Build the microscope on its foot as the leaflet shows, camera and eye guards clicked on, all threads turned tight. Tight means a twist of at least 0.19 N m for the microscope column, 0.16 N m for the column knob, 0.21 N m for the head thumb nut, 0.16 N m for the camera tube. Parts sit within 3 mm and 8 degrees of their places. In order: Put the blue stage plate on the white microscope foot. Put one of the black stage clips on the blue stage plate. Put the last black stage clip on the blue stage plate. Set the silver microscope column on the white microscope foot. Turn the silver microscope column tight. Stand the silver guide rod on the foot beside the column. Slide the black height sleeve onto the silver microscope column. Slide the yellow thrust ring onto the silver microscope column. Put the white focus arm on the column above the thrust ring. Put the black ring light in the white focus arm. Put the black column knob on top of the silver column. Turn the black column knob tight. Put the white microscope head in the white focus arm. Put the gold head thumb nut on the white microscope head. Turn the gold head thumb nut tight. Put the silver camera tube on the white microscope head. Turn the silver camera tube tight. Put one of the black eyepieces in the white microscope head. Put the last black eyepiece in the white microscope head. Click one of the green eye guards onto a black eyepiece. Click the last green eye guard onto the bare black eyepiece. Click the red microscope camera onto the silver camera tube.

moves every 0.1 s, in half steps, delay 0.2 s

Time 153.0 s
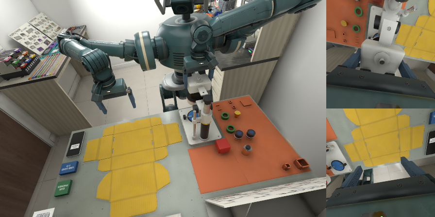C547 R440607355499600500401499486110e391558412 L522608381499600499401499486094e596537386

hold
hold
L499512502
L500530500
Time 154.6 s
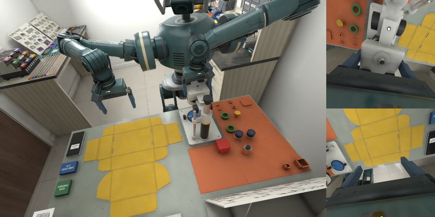C547 R440607355499600500401499486110e391558412 L522620381500600500401500486094e593541382

L500500500
hold
hold
L500502500500500500510
L500502500500500500506
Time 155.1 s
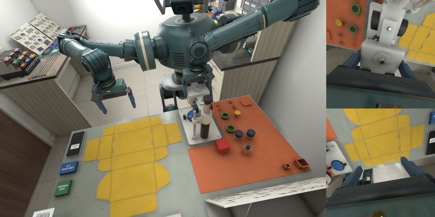C547 R440607355499600500401499486110e391558412 L522621381500600500401500486094e593541382

hold
hold
hold
hold
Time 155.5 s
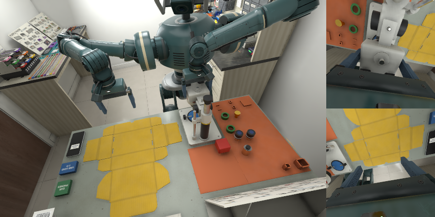C547 R440607355499600500401499486110e391558412 L522621381500600500401500486100e593541382

L499476502
L499450502
L500436500
L508436499500498500500
L547446496500492500500e549482534
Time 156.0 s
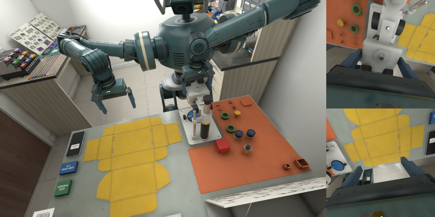C547 R440607355499600500401499486110e391558412 L522612381500600500401500486100e595538384

L589462494500486500500
L613478493500480500500
L622492492501480498482
L616510493501480498500
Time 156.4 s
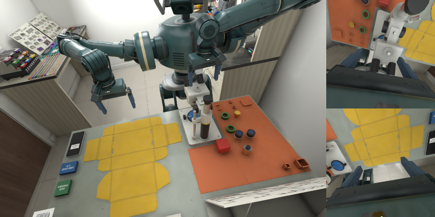C547 R440607355500600500401500486110e391558412 L535604380500600499402500478100e612537394

L605530494501478498465
L585560493501478498500
L562588493501478498465e545544521
L544608497501478498500e530544504
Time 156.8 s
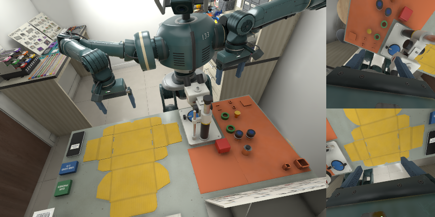C547 R440607355500600500401500486110e391558412 L559607379500600500407500462076e631547404

L535618498500480500500e523550493
L532622498500480500500e520556488
L532616498500480500500e514554488
L527596498498484499500
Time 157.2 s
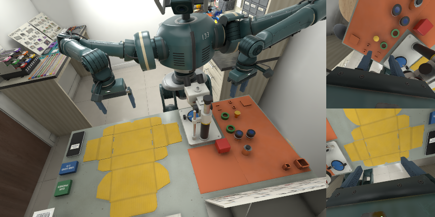C547 R440607355500600500401499486110e391558412 L568631379499600501414500448045e637558404

L518572499498488499500
L508548499
L503528500500498500500
L500512500
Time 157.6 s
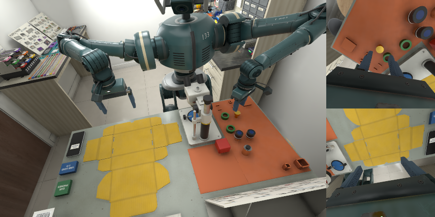C547 R440607355499600500401499486110e391558412 L573651379500600501421501439045e638566402

hold
hold
L501518498e503518497
L503536500e502536494
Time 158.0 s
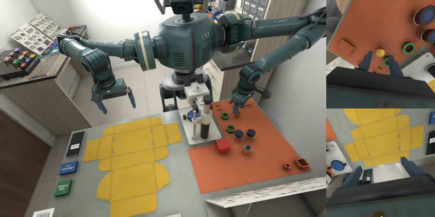C547 R440607355499600500401499486110e391558412 L573653379500600501421500439045e638567401

L502536501e501534493
L502526501e501518496
L500514500
hold
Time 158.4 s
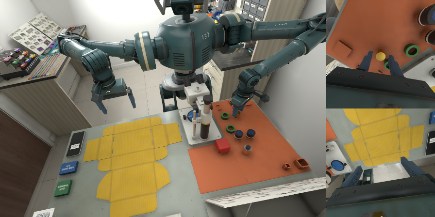C547 R440607355499600500401499486110e391558412 L573660379500600501421500439045e638573400

hold
L500500500500498500460
L500500500500498500460
L500500500500500500461
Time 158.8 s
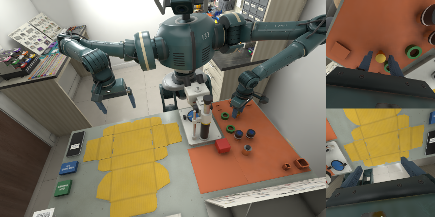C547 R440607355499600500401499486110e391558412 L573661379500600501421500439039e638574399

hold
hold
hold
hold
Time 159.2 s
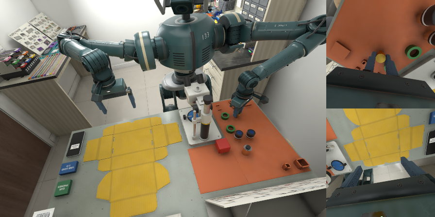C547 R440607355499600500401499486110e391558412 L573661379500600501421500439027e638574399

hold
L498474499
L490446497500496500500
L466424491500488500500
L441410484500480500500
L429402479500478500500e449438462
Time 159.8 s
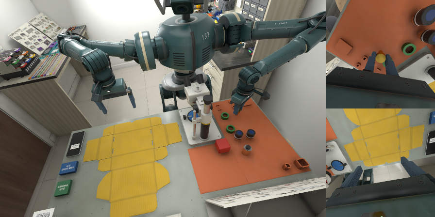C547 R440607355499600500401499486110e391558412 L570651378500600501424500435027e637569399

L428400478500476500500e443434465
L428400478499474502500e440436472
L427400480499476502500e439442477
L427400480500476500500
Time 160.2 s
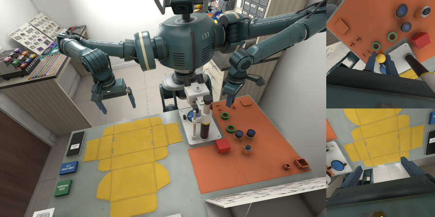C547 R440607355499600500401499486110e391558412 L555629373500600500437500422027e625555392

L427402480500476500500
L421418477499476502500
L416440477499476502500
L423468477500480500500
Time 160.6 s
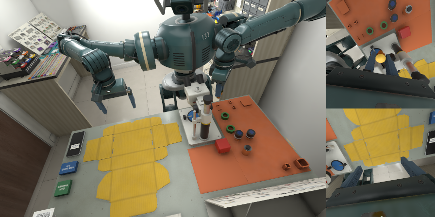C547 R440607355499600500401499486110e391558412 L538608368500600500452500412027e610544388

L437492480500486500500
L463510488
L488518496499498502500
L498512499
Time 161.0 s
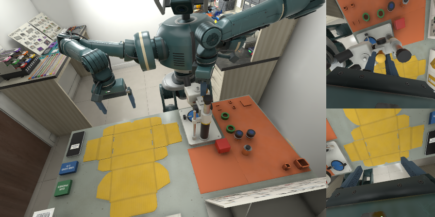C547 R440607355499600500401499486110e391558412 L525605364501600500462500407027e597541383

hold
hold
L500506500
L500510500
L500512500
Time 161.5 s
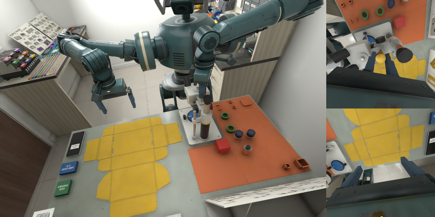C547 R440607355499600500401499486110e391558412 L525607364500600499463499407027e597541383

L500512500
L500510500
L500508500
L500506500
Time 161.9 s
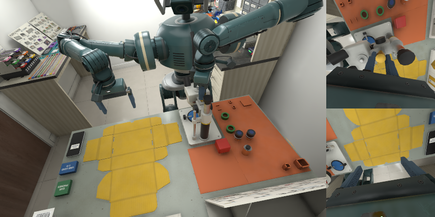C547 R440607355499600500401499486110e391558412 L525610364500600499463499407027e597542382

hold
hold
L500504500500546500500
L500504500498594499500
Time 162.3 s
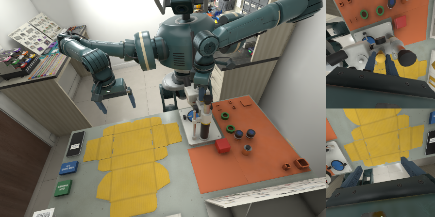C547 R440607355499600500401499486110e391558412 L525610364500600499459500409027e597542382

L501504498500610497500
L501504498500612497500
L501504498500612500500
L501504498501614498500e504526488
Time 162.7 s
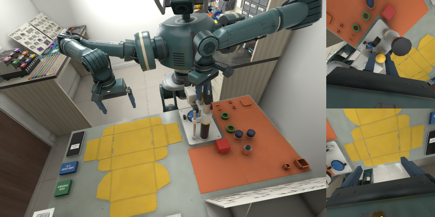C547 R440607355499600500401499486110e391558412 L525610364501600499409500458027e598549378

L501504498500614497500
L503504500500614497500
L503504500500612497500
L503504500500612497500
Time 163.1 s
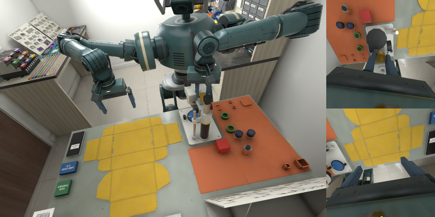C547 R440607355499600500401499486110e391558412 L524610364500600499413501550027e599555376

L503504500500614497500
L503504500500614497500
L503504500500614497500
L503504500500612497500e498520493
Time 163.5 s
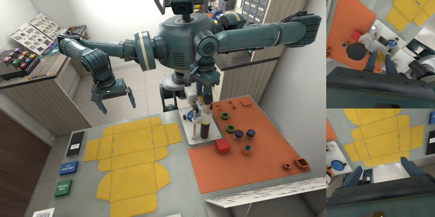C547 R440607355499600500401499486110e391558412 L524610364500600499470501595027e599561374

L503504500500612497500
L503504500500614497500
L503504500500614497500
L503504500500612497500
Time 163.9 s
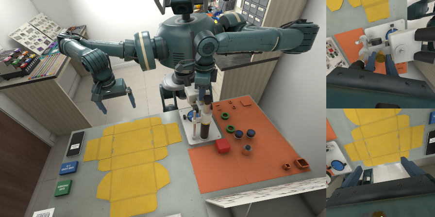C547 R440607355499600500401499486110e391558412 L524610364500600499560501580027e599566372

L503504500500614497500e500512497
L501504498500614497500e503490503
L501504498500612497500
L503504500500612497500
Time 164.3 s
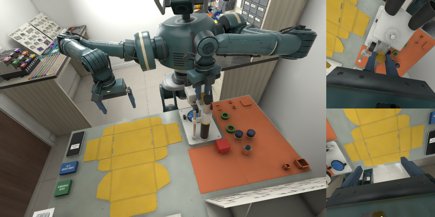C547 R440607355499600500401499486110e391558412 L524610364500600499600500508027e598567372

L501504498500614497500e502498501
L501504498500614497500e502486504
L501504498500612497500
L501504498501606498500
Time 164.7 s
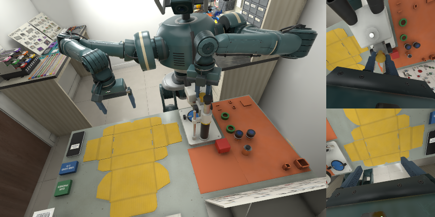C547 R440607356499600500401499486110e391558412 L524610364500600499579499439027e598567372

L503504500500566500500
L503504500498524499500
hold
hold
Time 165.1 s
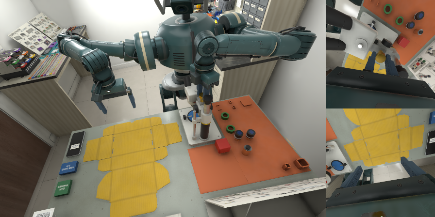C547 R440607355499600500401499486110e391558412 L524610364500600499540499408027e598569371

L501504498500500500510
L501504498500500500506
hold
hold
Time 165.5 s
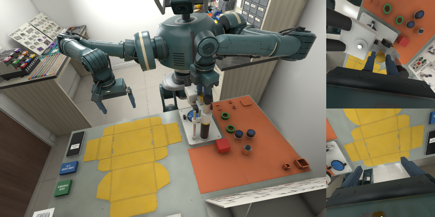C547 R440607355499600500401499486110e391558412 L525611364500600499540499408037e598570371

L500500500500492500500
L500500500500452500500
L500498500500408500500
L500498500499388502500e502474507
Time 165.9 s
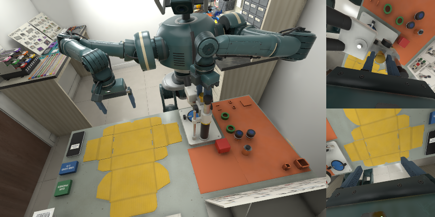C547 R440607355499600500401499486110e391558412 L525611364500600499553499415033e598569371

L500500500499386502500
L500500500500384503500
L500500500500384503500
L500498500499384502500e501474508
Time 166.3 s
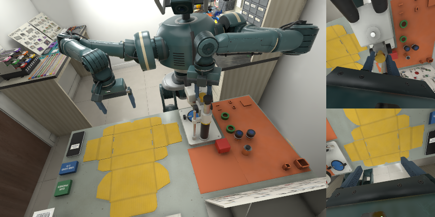C547 R440607355499600500401499486110e391558412 L525610364500600499600500496033e599564372

L500500500499384502500
L500500500500386503500
L500500500500386503500e501472511
L500498500500384503500
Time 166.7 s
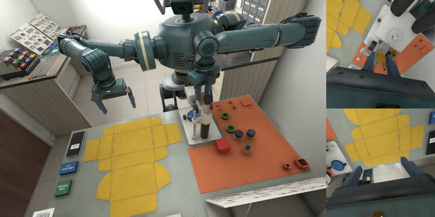C547 R440607355499600500401499486110e391558412 L525611364500600499568500574033e599559374

L499498502499384502500
L500500500499384502500
L500500500500386503500e497468513
L500500500500386503500
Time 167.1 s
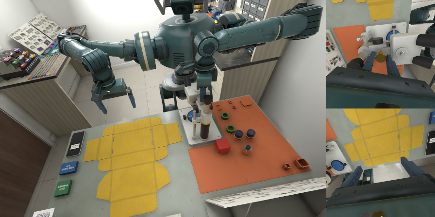C547 R440607355499600500401499486110e391558412 L525610364501600499498501600033e599553377

L500498500499386502500
L499500502499384502500
L497500500500384503500e491466518
L500500500500384503500
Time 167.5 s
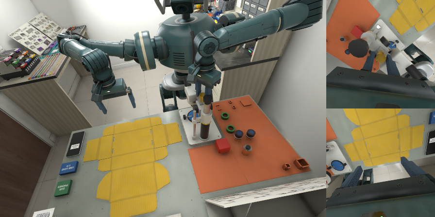C547 R440607355499600500401499486110e391558412 L525610364500600499416501554033e598546380

L500498500499386502500
L500500500500386500500
L500500500502386501500e483462525
L500498500500384503500
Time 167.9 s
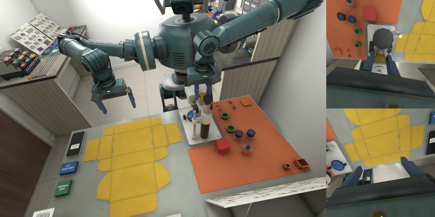C547 R440607355499600500401499486110e391558412 L525610364501600499402501480033e595538384

L499498502499392502485
L499500502499434502500
L498500499500478500500
hold
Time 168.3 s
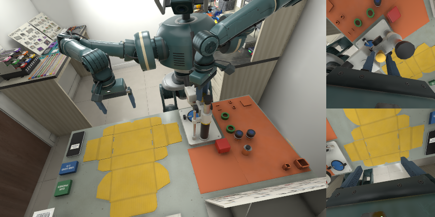C547 R440607355499600500401499486110e391558412 L525610364500600499440499420027e592531389

L500500500500508500500
L500500500500546500500
L501500498501588498500
L501500498501606498500
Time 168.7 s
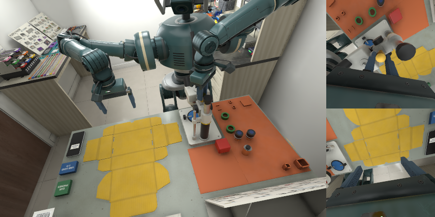C547 R440607355499600500401499486110e391558412 L525610364501600499423500436027e592533388

L501500498501608498500
L501500498500610497500
L500500497500610497500e509530482
L500500497500608497500
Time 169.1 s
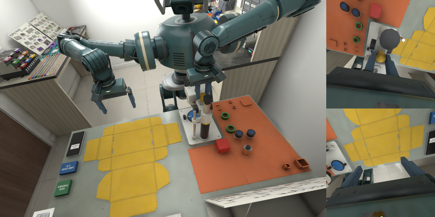C547 R440607355499600500401499486110e391558412 L525610364500600499400500503027e596541383

L500500497498608499500
L500502497498610499500
L500502497500610497500
L500502497500610497500e503524487
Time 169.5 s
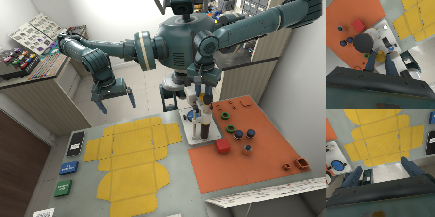C547 R440607355499600500401499486110e391558412 L525610364500600499443501582027e598548379

L500502497500610497500
L498502499498610499500
L500502500498610499500
L500502500500610497500
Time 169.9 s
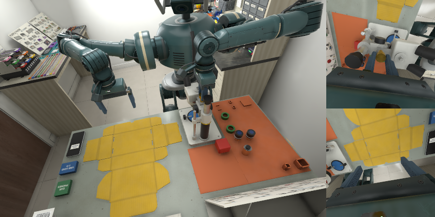C547 R440607355499600500401499486110e391558412 L525610364500600499511501599027e599554376

L500502500500610497500e499522492
L500502500501610498500
L500502500501610498500
L500502500501610498500
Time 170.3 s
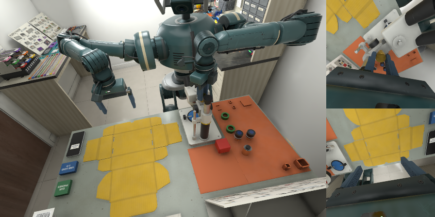C547 R440607355499600500401499486110e391558412 L525610364500600499581500559027e599560374

L500502500500610497500e499518494
L502502501500610497500
L502502501501610498500
L502502501500610497500
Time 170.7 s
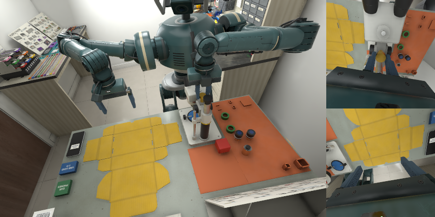C547 R440607355500600500401499486110e391558412 L524610364500600499595500470027e599564372

L502502501500610497500
L503502500500610497500
L503502500500604497500e495512496
L503502500500564497500
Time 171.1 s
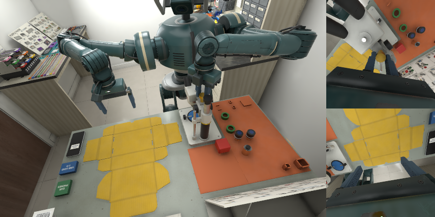C547 R440607355500600500401499486110e391558412 L524610364500600499551499414027e598570371

L503502500500522497500
hold
hold
L503502500500500497510
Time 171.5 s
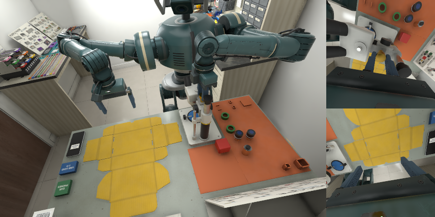C547 R440607355499600500401499486110e391558412 L524610364500600499524499403027e598570371

L503502500498500499506
L501500498500498500500
L500500500
L500500500500492500500
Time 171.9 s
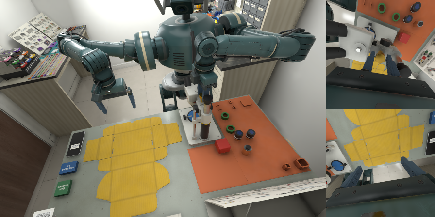C547 R440607355499600500401499485110e391558412 L525610364500600499525499403033e598570371

L500500500500452500500
L500500500500406500500
L500500500499386502500
L500500500499384502500e505476507
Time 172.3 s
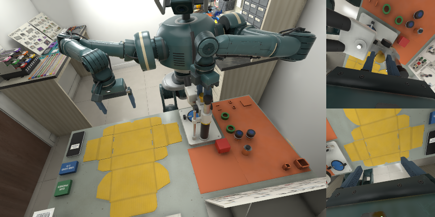C547 R440607355499600500401499486110e391558412 L525610364501600499566499425033e598569371

L500500500500384503500
L499498502500382503500
L500500500499382502500
L500500500499384502500e500470510
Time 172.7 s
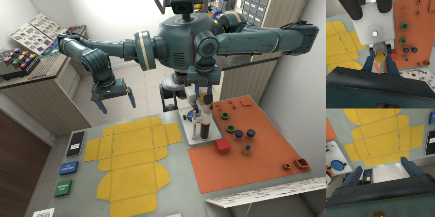C547 R440607355499600500401499486110e391558412 L525610364500600499600500493033e599564372

L500500500500384503500
L498498499500382503500
L500500500500382503500
L500500500499384502500
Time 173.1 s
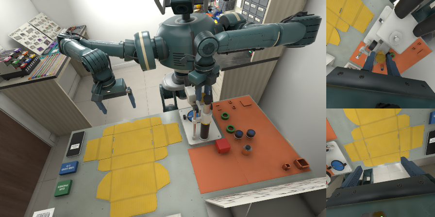C547 R440607355499600500401499486110e391558412 L525610364500600499569500573033e599558374

L499500502499384502500e497468513
L500500500499382502500
L500500500500382503500
L500498500500384503500
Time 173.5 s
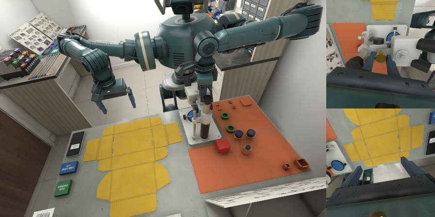C547 R440607355499600500401499486110e391558412 L525611364501600499476501597033e599552377

L500498500500384503500e493466515
L499500502499384502500
L499500502499382502500
L500500500500382503500
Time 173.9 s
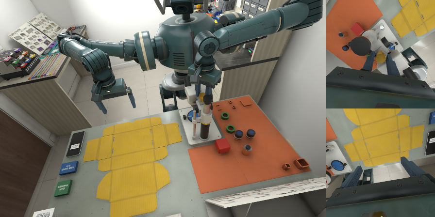C547 R440607355499600500401499486110e391558412 L525610364500600499415501553033e598545380

L500500500500384503500e487464523
L500500500502384501500
L498498499500382500500
L498500499499382502500
